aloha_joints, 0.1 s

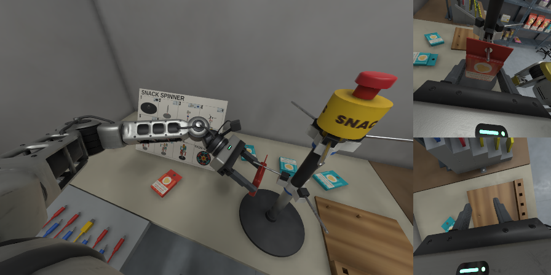R joints 115 66 -125 105 -104 91 128, 419 -428 164, 0 -42 -91, -100 0 0, 49. L joints 65 42 -80 106 -55 44 -65, 376 -23 175, -18 -89 -43, -98 20 -1, 69. Torso joints 441. Base. Head 20 40. Camera 120 29 504, 72 26 -64, 34 -94 0
[1.138, 0.738, -1.396, 1.851, -0.955, 0.775, -1.133, 0.63, 2.002, 1.147, -2.180, 1.835, -1.808, 1.584, 2.233, 0.45, 0.441, 0.000, 0.000, 0.000, 0.348, 0.700]

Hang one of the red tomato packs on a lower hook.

[1.135, 0.724, -1.403, 1.847, -0.968, 0.762, -1.125, 0.54, 2.002, 1.147, -2.180, 1.835, -1.808, 1.584, 2.233, 0.45, 0.441, 0.000, 0.000, 0.000, 0.347, 0.699]
